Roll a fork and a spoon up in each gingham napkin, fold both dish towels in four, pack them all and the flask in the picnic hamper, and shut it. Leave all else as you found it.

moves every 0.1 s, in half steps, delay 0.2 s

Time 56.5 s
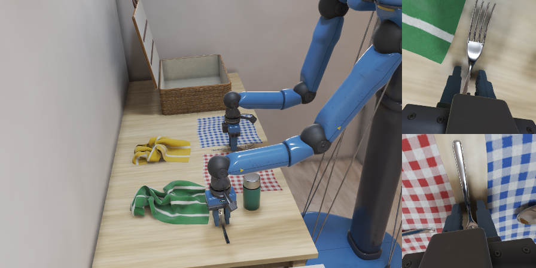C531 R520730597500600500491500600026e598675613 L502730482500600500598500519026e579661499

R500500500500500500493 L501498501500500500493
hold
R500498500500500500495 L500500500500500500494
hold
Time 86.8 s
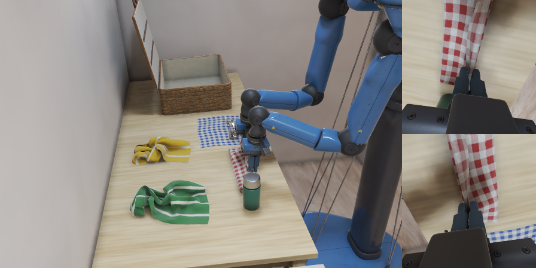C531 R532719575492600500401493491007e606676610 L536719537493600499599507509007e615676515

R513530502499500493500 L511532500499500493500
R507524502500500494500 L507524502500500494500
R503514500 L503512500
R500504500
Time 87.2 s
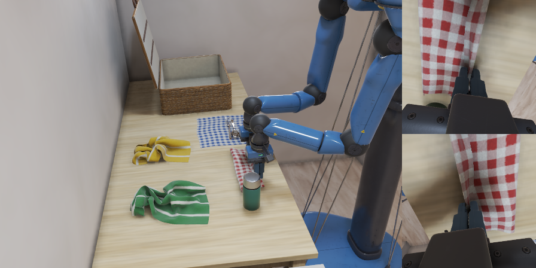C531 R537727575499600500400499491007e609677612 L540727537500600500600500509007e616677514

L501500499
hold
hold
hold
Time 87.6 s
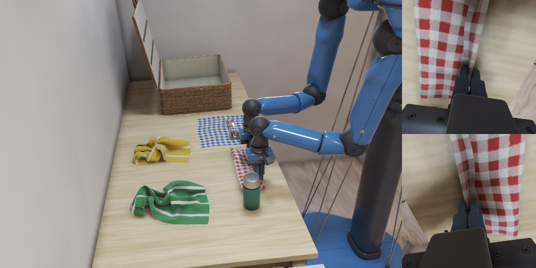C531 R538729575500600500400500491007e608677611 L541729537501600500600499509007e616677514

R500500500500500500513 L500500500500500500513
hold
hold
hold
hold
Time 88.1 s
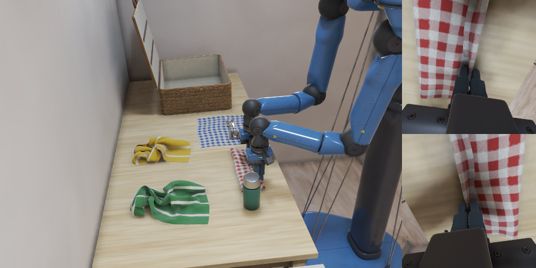C531 R538729575500600500400500491008e608677611 L541729537501600500600499509007e617677514

hold
R501500501500500494500 L501500501500500497500
R503500500500500489500 L504500502502500490500
R504500499502500485500 L504500502502500485500
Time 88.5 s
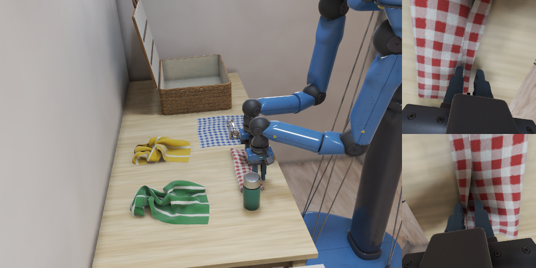C531 R538729575501600500400501491020e608677611 L541729537501600500600499509020e617677514

R506500500502500482500 L503502500501500483500
R504500499501500486500 L503500500501500486500
R503500500 L503500500
hold
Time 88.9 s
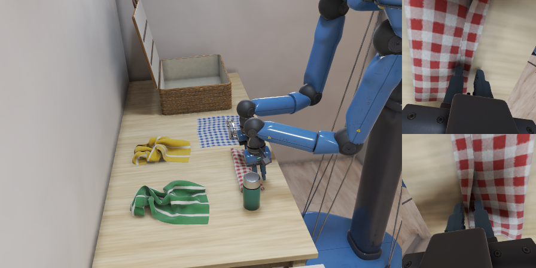C531 R539729575512599501401512492020e604676609 L542729538512599501599488509020e612676515

hold
hold
hold
hold
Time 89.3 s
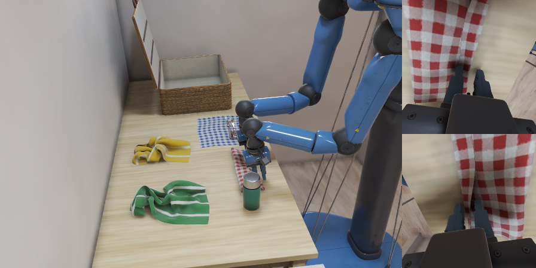C531 R539729575514599501401514491020e603676609 L542729538514599501599486509020e611676516

R506500500500500497500 L506500500501500499500
R514502501 L514500501500500497500
R520502501499500496500 L521500502502500496500
R523500501500500494500 L524500502502502496500
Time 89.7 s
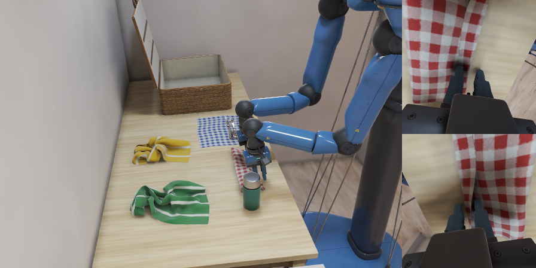C531 R540729575515599501401515492020e603676609 L543729538515599502599485509020e611676516

R525500501 L525500501
R527500503 L527500503500500497500
R527500503 L527500503
R524500502 L524500502
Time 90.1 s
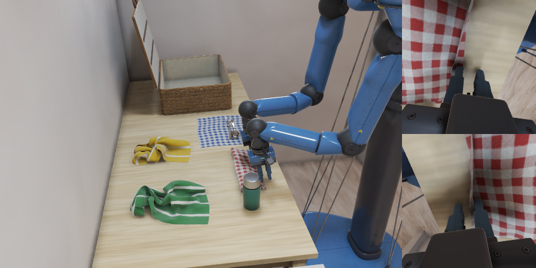C531 R545729575517598502402517492020e605676610 L548729538517599502598483508020e614676515

R520500501 L520500501
R514500501 L513500502
hold
hold
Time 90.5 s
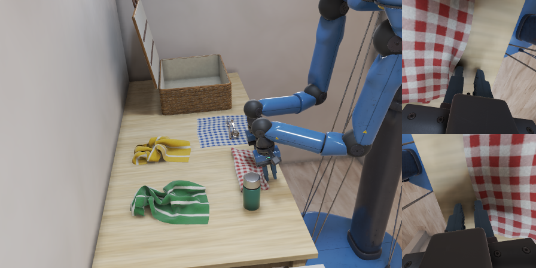C531 R550729576517598502402517492020e610677612 L553729538517598502598482508020e618677514

hold
hold
R506482500498500504500 L507482502498500507500
R510464502498500510500 L510464502497500511500
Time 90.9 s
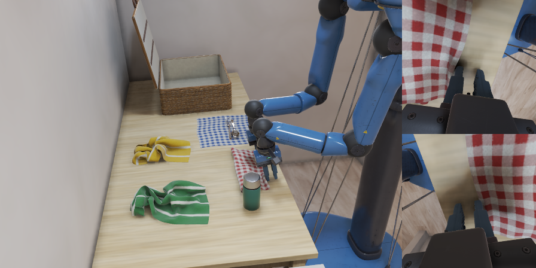C531 R550730576517598502402518492020e610677612 L553729539518598502598482508020e619677514

R500456500500500511500 L501458501498500513500
R489460500500500511500 L490460498498500510500
R486476499 L487476498
R494494500 L492494500501500501500
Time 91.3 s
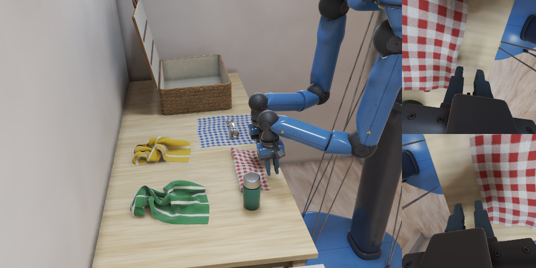C531 R550722576510599501401511491020e613677614 L554722539510600500599490508020e622677513

hold
hold
L503498500
hold
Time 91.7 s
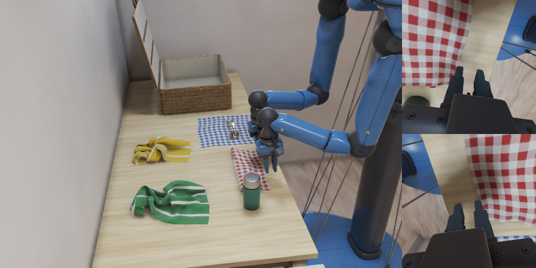C531 R549720576509600501401509491020e613677613 L552720539508600501599492508020e622677513

R492496500500500503540 L493496501499500501540
R476490498500500506540 L476490500498500504540
R459488494500500506540 L459488500500500506540
R445490493500500508540 L445490499500498508540
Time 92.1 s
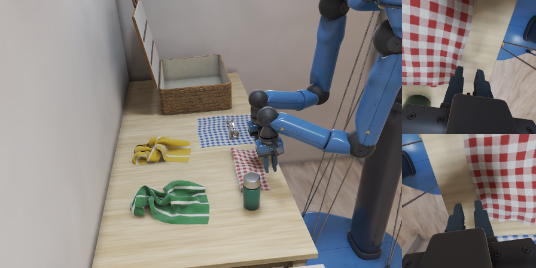C531 R548720576507600501401507491020e612677613 L551720539507600500599493508020e621677513

R437494493500500511540 L435494497498498510540
R435500492500500508540 L434500496500500508540
R442512493498500504535 L441512495501500504537
R456526497 L452524495
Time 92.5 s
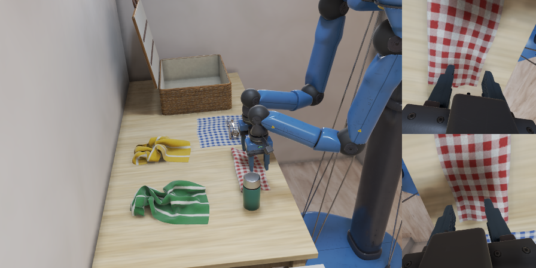C531 R535718574501600500400501491057e606676610 L539718538501600500600499509054e614676515

R472532499 L468532497
R486530499501500501500 L486532499
R497524500 L497522500
R501510499 L503510500
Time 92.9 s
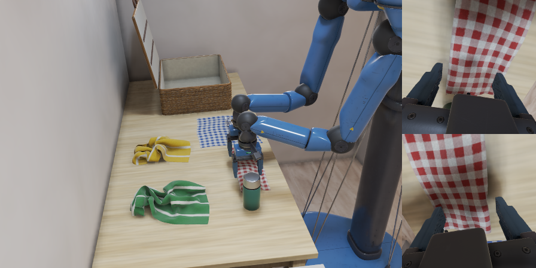C531 R526725574500600500400500491084e598675607 L529725538501600500600499509084e606674517

hold
hold
hold
R500508500 L499508501
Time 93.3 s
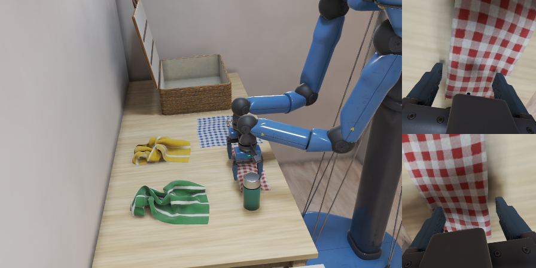C531 R527726573500600500400500491084e599675607 L529726538500600500600500509084e606674517

R500518500 L499516501499502501500
R500522500 L499520501
R500518500 L499518501
R500510500 L500510500
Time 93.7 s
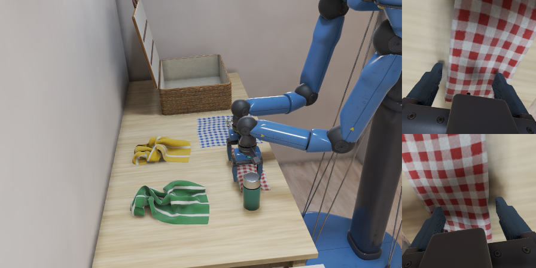C531 R526729573500600500400500491084e599675607 L529729538500600500600500508084e606674517

L500502500
R500500500499500499500
hold
hold
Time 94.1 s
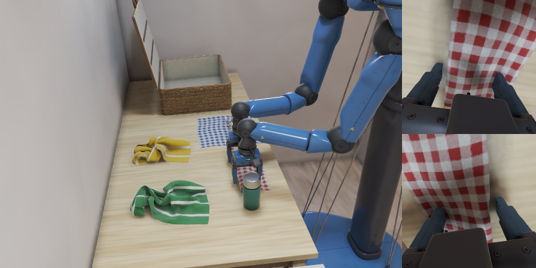C531 R526731573500600500400500491084e599675607 L529731538500600500600500508084e606674517

R500500500500500500497 L501500501500500500497
hold
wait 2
R500498500500500500497 L500500500500500500497
hold
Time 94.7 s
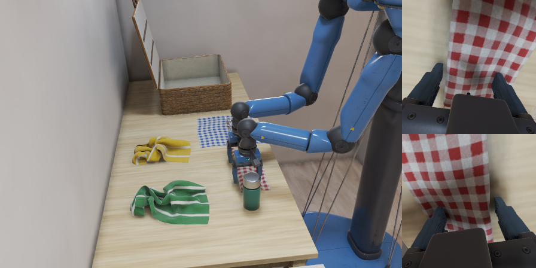C531 R526731573501600500400500491081e598675607 L529731538500600500600500508081e606674517

R500500500500500500497 L500498500500500500497
hold
R500500500500500500497 L500500500500500500497
L500500500
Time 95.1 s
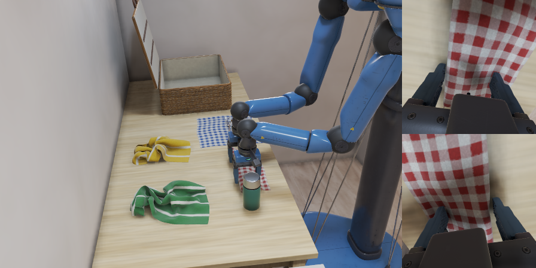C531 R526731573501600500400501491075e598675607 L529731538500600500600500508075e606674517

R500498500500500500497 L500500500500500500497
hold
R500500500500500500497 L500498500500500500497
hold
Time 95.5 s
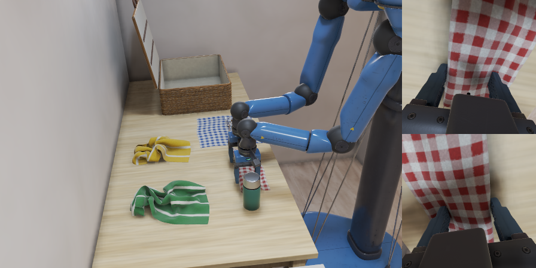C531 R526731573501600500400501491069e598675607 L529731538500600500600500508069e606674517

R501500499500500500497 L500500500500500500497
hold
R501498501500500500497 L500500500500500500497
hold
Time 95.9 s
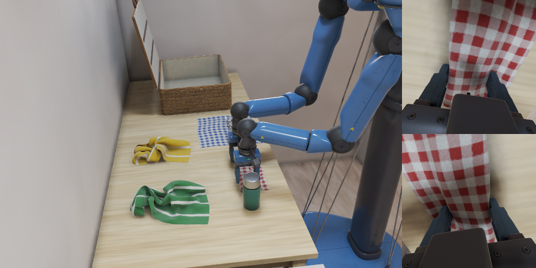C531 R526731573501600500400501491063e598675607 L529731538500600500600500508063e606674517

R500500500500500500497 L500498500500500500497
hold
R500500500499500501497 L500500500500500500497
hold
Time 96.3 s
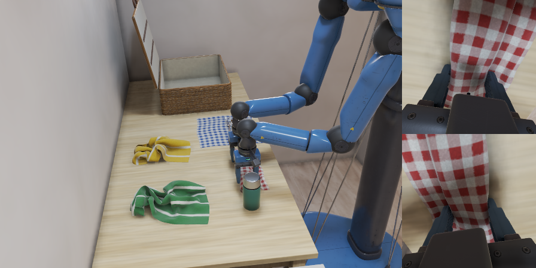C531 R526731573501600500400501491057e598675607 L529731538500600500600500508057e606674517

R500500500500500500497 L500500500500500500497
hold
R500500500501500501497 L500500500500500500497
hold
